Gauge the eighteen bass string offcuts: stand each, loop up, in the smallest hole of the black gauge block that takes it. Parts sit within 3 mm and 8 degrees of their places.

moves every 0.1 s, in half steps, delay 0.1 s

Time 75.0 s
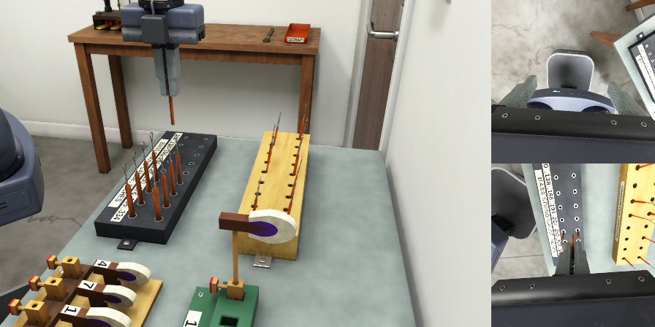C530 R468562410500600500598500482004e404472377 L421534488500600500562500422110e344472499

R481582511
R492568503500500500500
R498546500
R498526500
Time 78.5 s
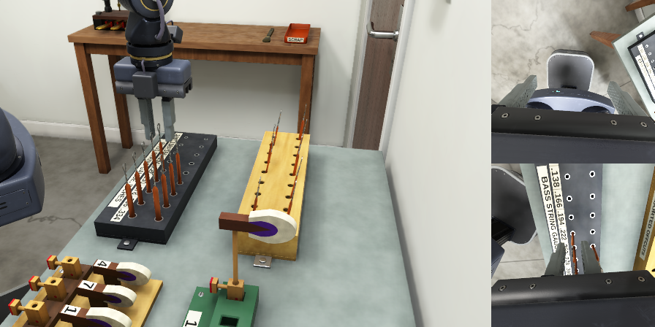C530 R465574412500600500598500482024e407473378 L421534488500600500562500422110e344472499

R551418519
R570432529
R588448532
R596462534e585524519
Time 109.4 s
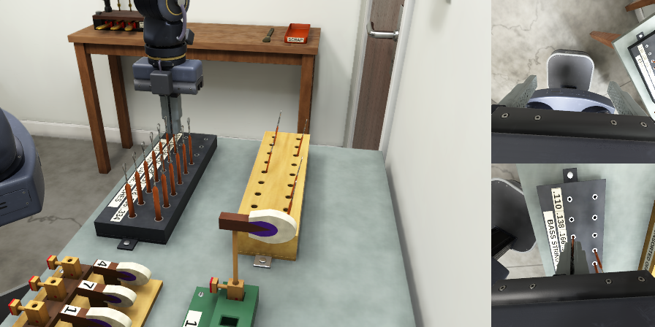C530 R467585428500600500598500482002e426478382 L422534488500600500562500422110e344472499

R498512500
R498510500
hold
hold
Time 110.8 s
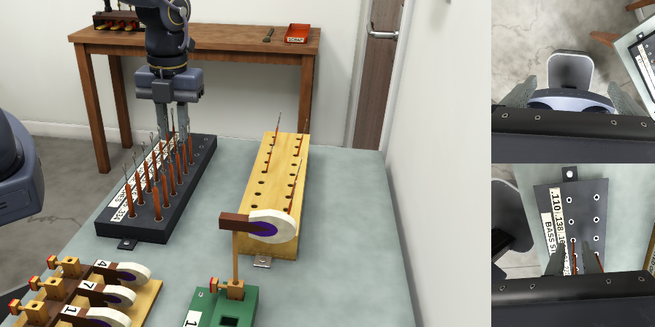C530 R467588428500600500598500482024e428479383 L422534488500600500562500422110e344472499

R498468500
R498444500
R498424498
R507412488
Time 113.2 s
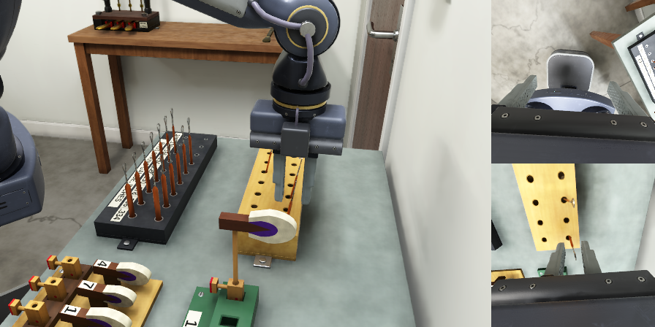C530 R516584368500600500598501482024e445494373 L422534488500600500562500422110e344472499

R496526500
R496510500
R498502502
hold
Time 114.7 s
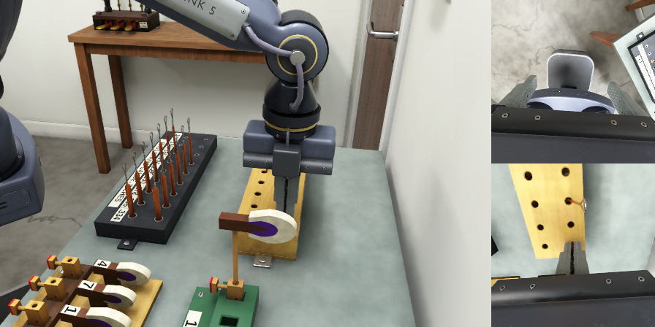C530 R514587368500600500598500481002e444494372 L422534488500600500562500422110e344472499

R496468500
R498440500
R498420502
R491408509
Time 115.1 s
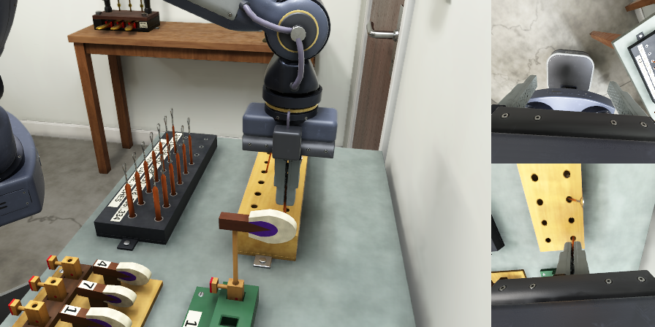C530 R514576368500600500598500481002e441490373 L422534488500600500562500422110e344472499

R485414521
R469426544
R456444567
R445464583
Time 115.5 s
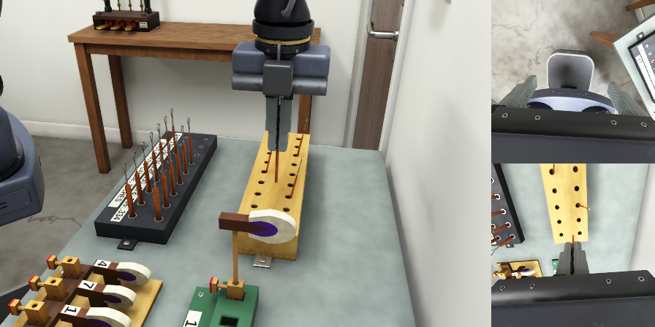C530 R509561377500600500598500481002e432483376 L422534488500600500562500422110e344472499

R438478590
R436494592
R438504594
R440512592
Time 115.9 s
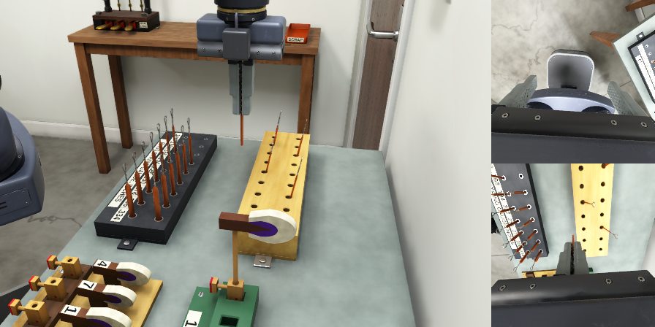C530 R496559397500600500598500481002e423478379 L421534488500600500562500422110e344472499

R438518592
R438526590
R442534587
R447544579e514506505
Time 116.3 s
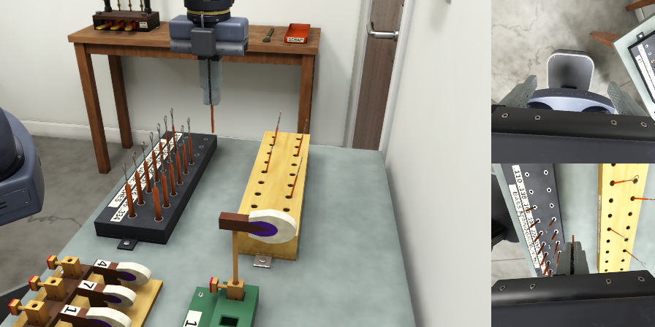C530 R484565416500600500598500481002e421476381 L421534488500600500562500422110e344472499

R456552567
R469558544
R485554523
R494542506
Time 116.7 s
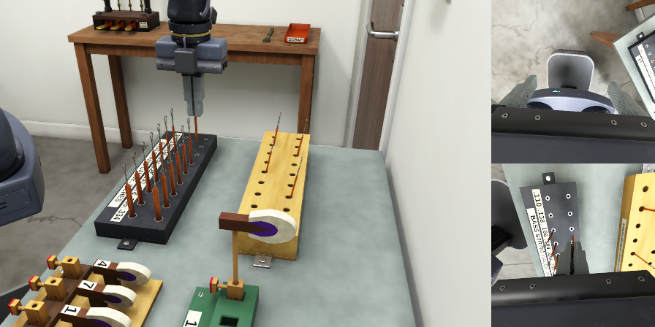C530 R478577426500600500598500481002e426478382 L422534488500600500562500422110e344472499

R496526502
R498510500
R498502500
hold
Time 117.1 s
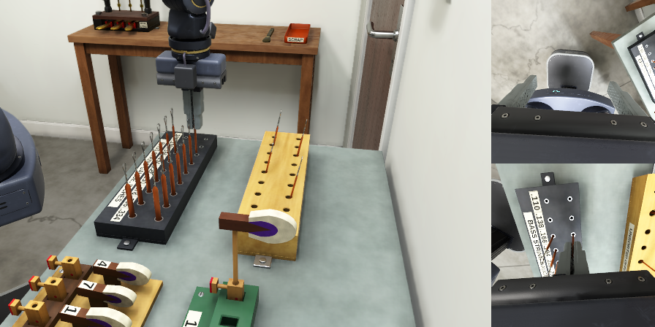C530 R478581426500600500598500482002e428479383 L421534488500600500562500422110e344472499

hold
R498500500
R498502500
R498506500
R498510502
R498512502
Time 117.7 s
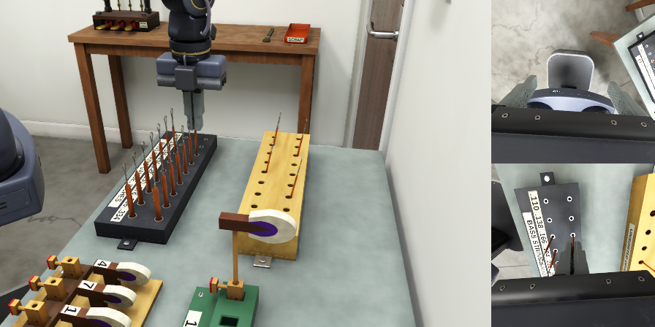C530 R478582426500600500598500481002e429480383 L421534488500600500562500422110e344472499

R498514500
R498516500
R498516500
R498514500
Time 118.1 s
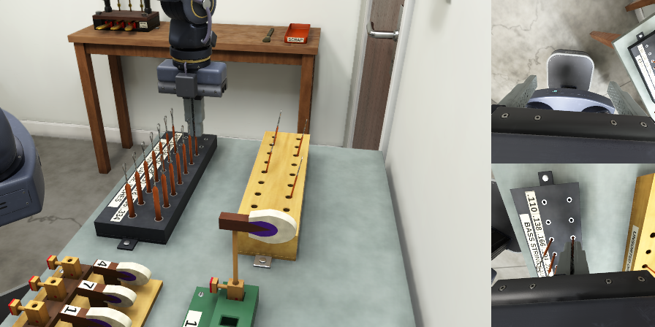C530 R478586426500600500598500481002e431480384 L421534488500600500562500422110e344472499

R498510500
R498504500
R498500500
hold
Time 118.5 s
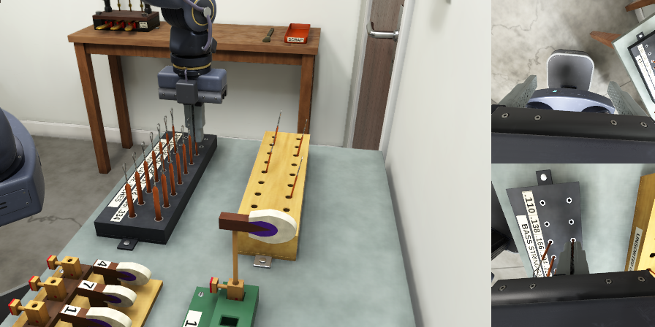C530 R478587426500600500598500482002e432481384 L421534488500600500562500422110e344472499

hold
R498500500500500498522
hold
R498500500500500500500
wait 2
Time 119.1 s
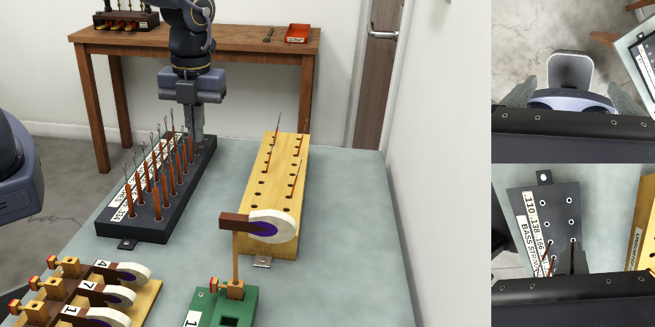C530 R478588427500600500598500482014e432481384 L421534488500600500562500422110e344472499

hold
hold
hold
R498486500
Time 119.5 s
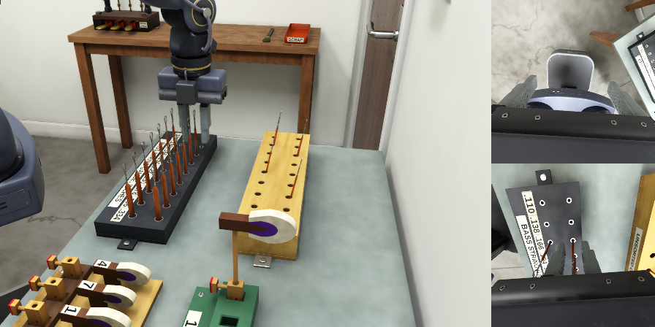C530 R478588426500600500598500482024e432481384 L422534488500600500562500422110e344472499

R498470500
R498446500
R498428500
R508412501
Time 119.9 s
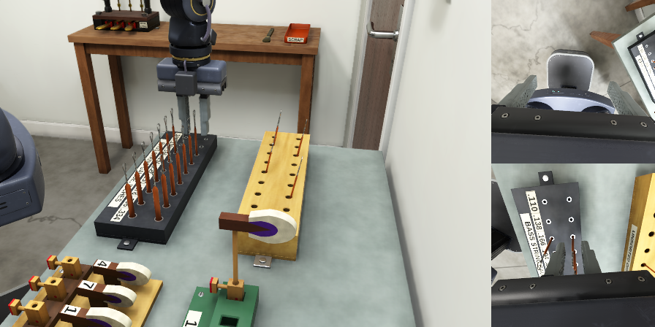C530 R478580426500600500598500482024e426478383 L422534488500600500562500422110e344472499

R522410501
R546420503
R568436504
R588458504
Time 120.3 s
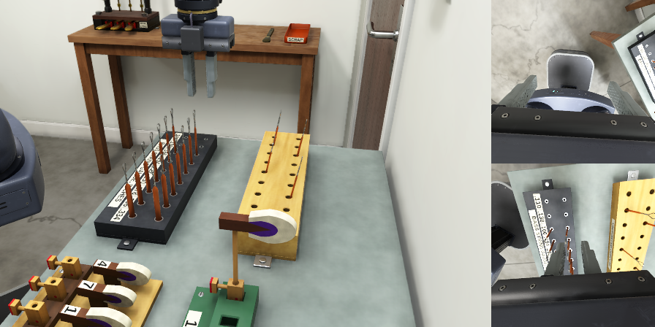C530 R485562427500600501598500482024e427478383 L421534488500600500562500422110e344472499

R596478504e571536521
R596504504e577544521
R592524502
R576548503
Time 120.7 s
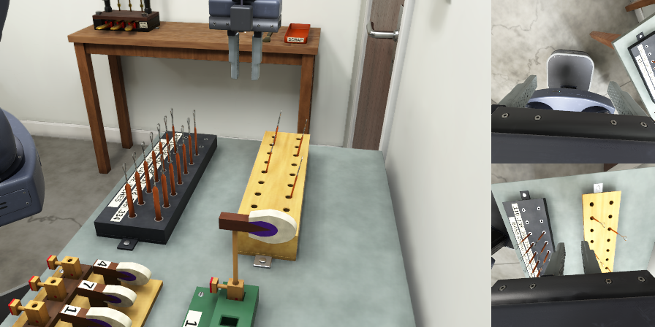C530 R506559427499600500598501482024e442487388 L422534488500600500562500422110e344472499

R550566503
R524580502
R506584500
R498578500
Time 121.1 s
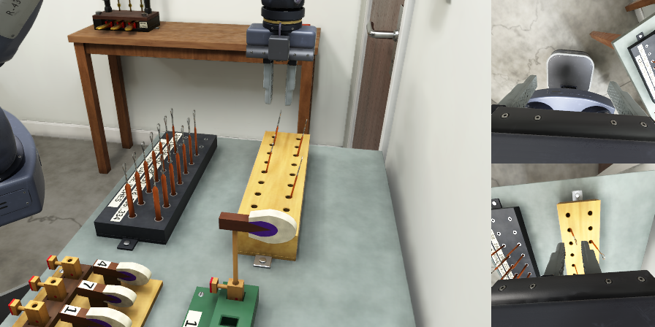C530 R516574428499600500598501482024e451494391 L422534488500600500562500422110e344472499

R498564500
R498540500
R496524502
R498508502
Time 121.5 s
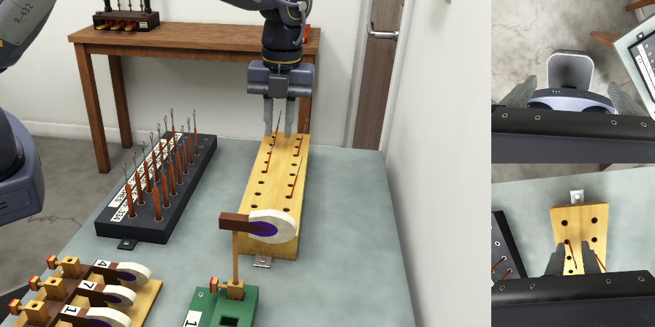C530 R516587428500600500598500482024e453497392 L422534488500600500562500422110e344472499

hold
R498498500
hold
R494498500500500500491
R488498501
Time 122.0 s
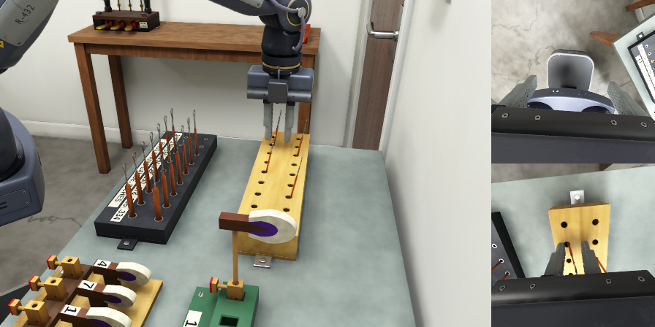C530 R516588428500600500598500482024e453497392 L422534488500600500562500422110e344472499

R480498503e495496492
hold
R494496502
hold
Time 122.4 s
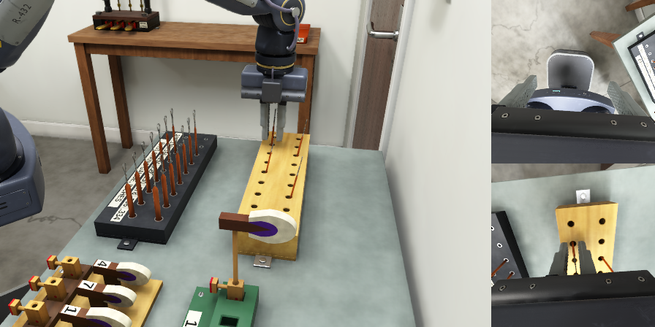C530 R513587428500600500598500482015e452496390 L422534488500600500562500422110e344472499

R498498500500500500485
hold
hold
hold
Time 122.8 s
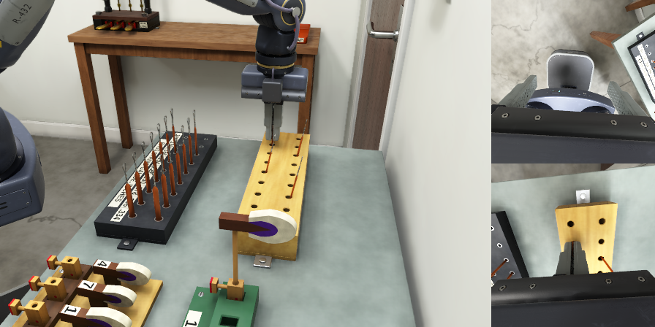C530 R513587428500600500598500482002e452496390 L422534488500600500562500422110e344472499

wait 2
R496486500
R496470500
R498446502
R498432502
R492426501
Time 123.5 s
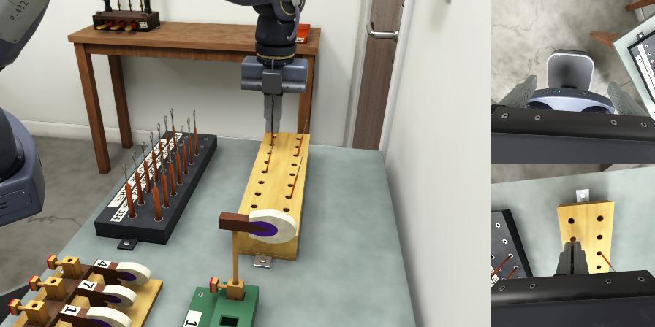C530 R513580428500600500598500482002e449493390 L422534488500600500562500422110e344472499

R482432503
R459446507
R435464512
R411484516
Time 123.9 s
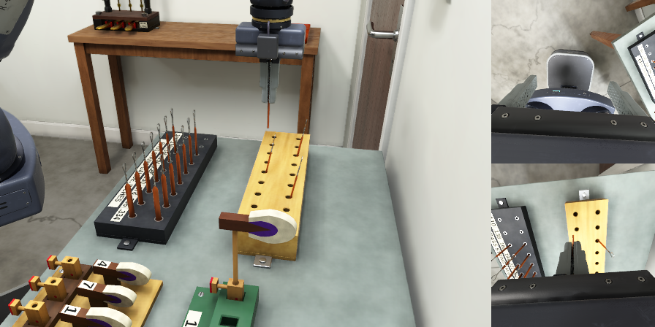C530 R508567429500600500598500482002e442486389 L422534488500600500562500422110e344472499

R399500518
R395514517
R399524518
R405532516
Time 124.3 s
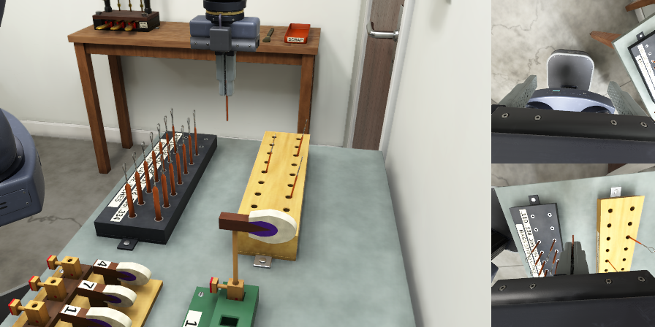C530 R487568433500600500598500482002e430479386 L421534488500600500562500422110e344472499

R411538514
R431540512
R453538507500500500500
R476530504e512506499
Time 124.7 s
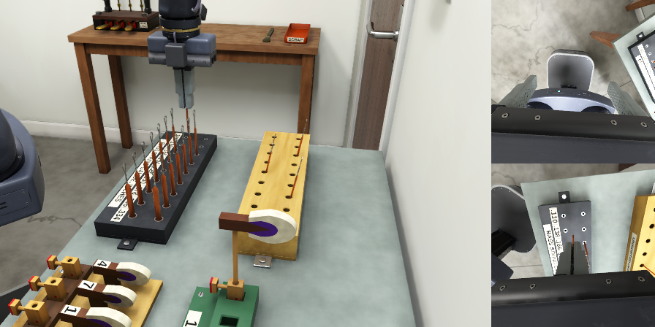C530 R471577436500600500598500482002e427478385 L421534488500600500562500422110e344472499

R492520501
R498510500
hold
hold
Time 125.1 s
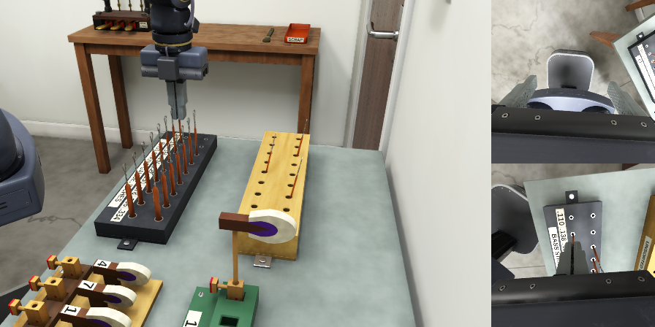C530 R469581436500600500598500482002e428479385 L422534488500600500562500422110e344472499

hold
R498500500
R498504500502500500500
R498506500
R498508500
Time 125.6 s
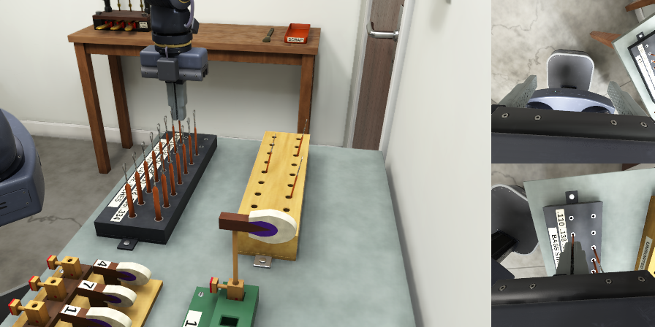C530 R469581436500600501598500482002e429479385 L421534488500600500562500422110e344472499

R498512500
R498516500
R498518500
R498516500
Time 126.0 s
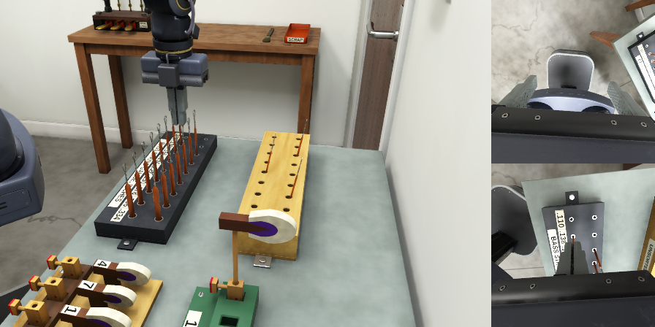C530 R469585436500600501598500482002e431480386 L421534488500600500562500422110e344472499

R498514500
R498510500
R498504500
hold
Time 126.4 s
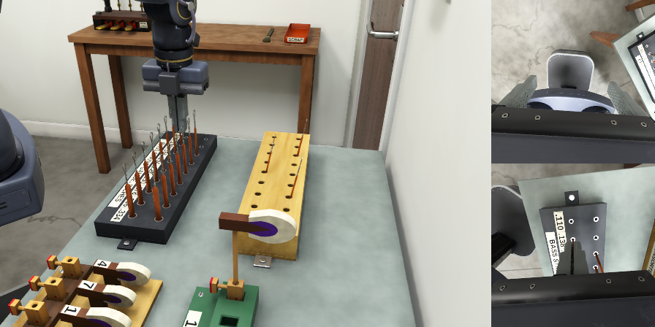C530 R469587436500600501598500482002e432480387 L421534488500600500562500422110e344472499

hold
R498500500500500498522
hold
hold
hold
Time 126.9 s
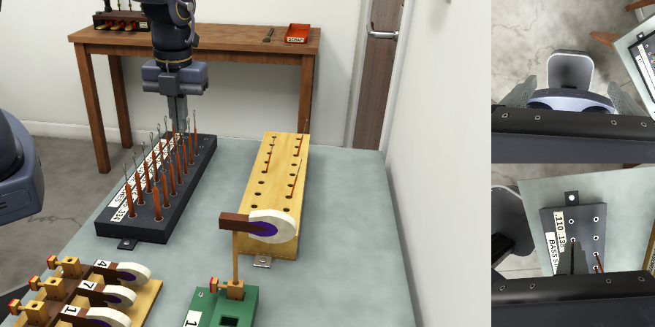C530 R469587436500600501598500482003e432480387 L421534488500600500562500422110e344472499

hold
hold
hold
hold
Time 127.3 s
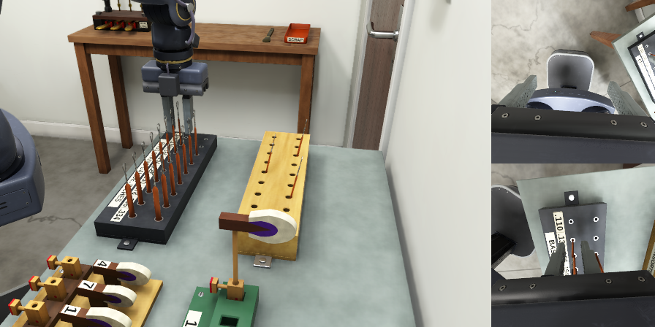C530 R469588436501600501598500482024e432480387 L421534488500600500562500422110e344472499

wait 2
R498486500
R498470500
R498446500
R498428500
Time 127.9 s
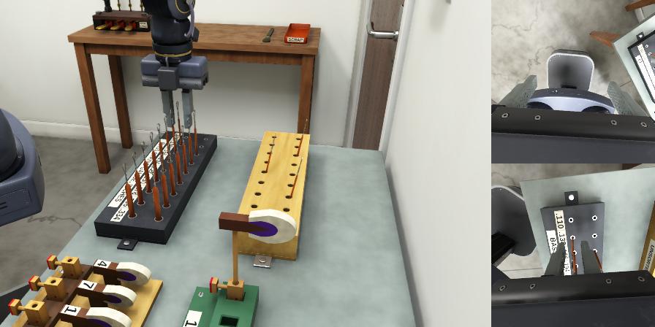C530 R469582436501600501598500482024e428479385 L422534488500600500562500422110e344472499

R506412496
R521412491
R545420485
R566434478
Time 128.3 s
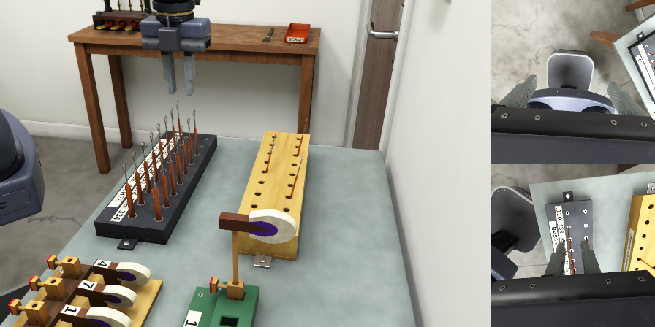C530 R474564435501600501598499482024e422476383 L421534488500600500562500422110e344472499

R582452471
R592466468
R594482468
R598492468498500500500
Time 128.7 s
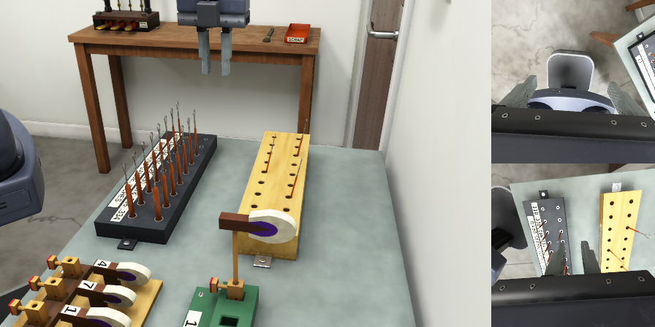C530 R493556428500600501598500482024e430479385 L422534488500600500562500422110e344472499

R598502468e567540512
R596512468
R592526468
R584538471
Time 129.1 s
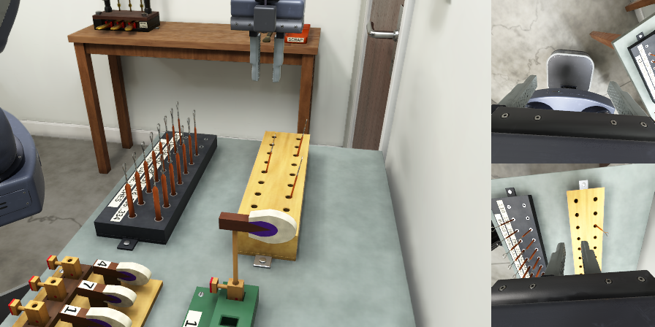C530 R514559421499600501598501482024e444489388 L422534488500600500562500422110e344472499

R570552478
R549566485
R525574492
R506578496
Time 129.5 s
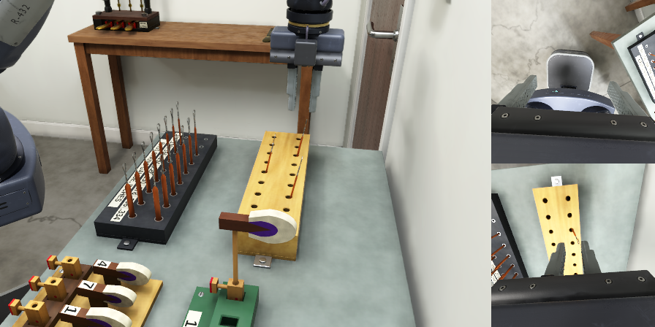C530 R526573417500600500598500482024e454498390 L422534488500600500562500422110e344472499

R498572500
R498560502e516522495
R498540502
R498526500
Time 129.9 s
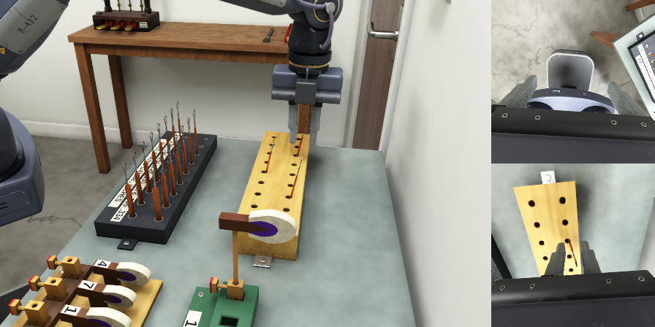C530 R526586417500600500598500482024e457502389 L422534488500600500562500422110e344472499

R496510500
hold
hold
hold
R488496501500500500492
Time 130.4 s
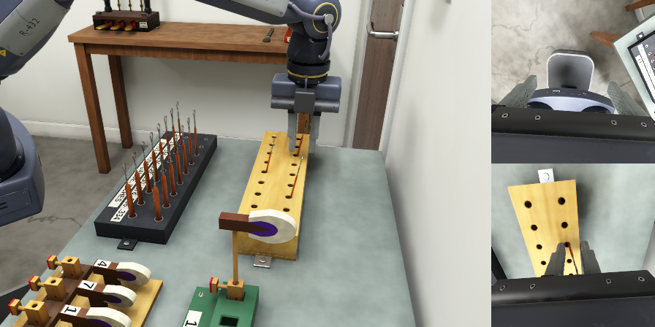C530 R526588417500600500598500482024e457502389 L422534488500600500562500422110e344472499

R480496503500500500476
R484496503
hold
hold
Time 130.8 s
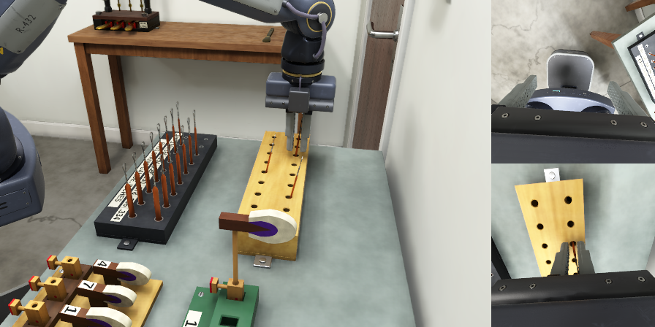C530 R523587418500600500598500482003e456501388 L421534488500600500562500422110e344472499

hold
hold
R498486500
R498470500
R498446500
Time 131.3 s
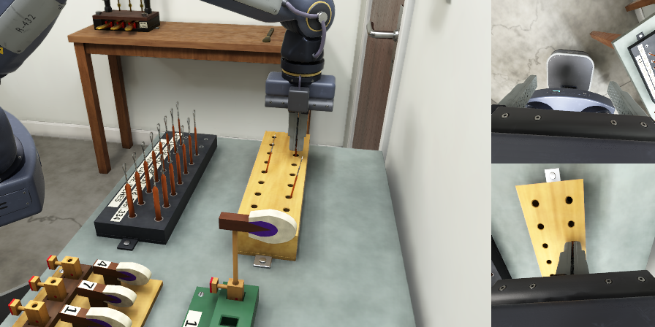C530 R523586418500600500598500482002e455500389 L422534488500600500562500422110e344472499

R496428502
R492424503
R482430507
R457450513
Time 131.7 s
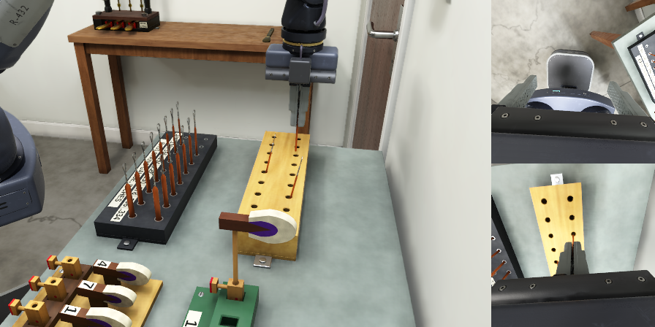C530 R523572418500600500598500482002e451495389 L422534488500600500562500422110e344472499

R430466524
R410484532
R402500536e451462485
R397516538
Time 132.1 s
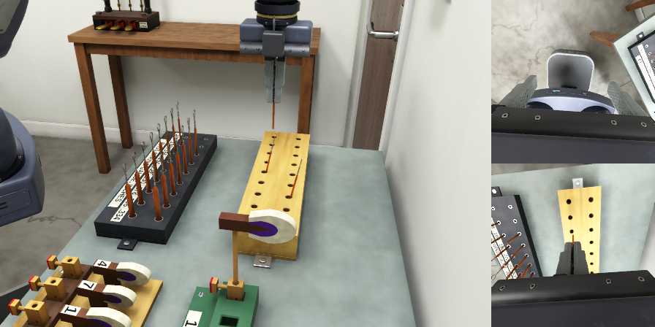C530 R507566424500600500598500482002e440485387 L421534488500600500562500422110e344472499

R402524534
R406530534
R414534531
R430540524
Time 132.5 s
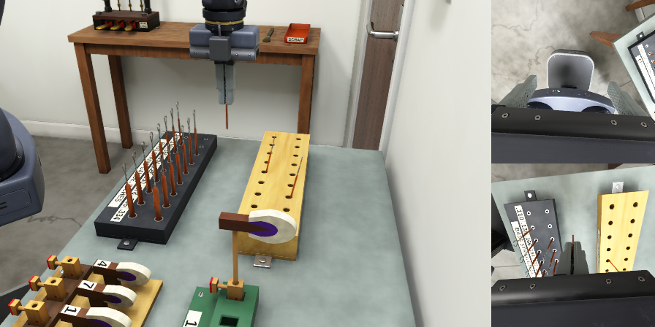C530 R488572431500600500598500482002e432480386 L421534488500600500562500422110e344472499

R451538517
R477530509
R492522503
R498510500
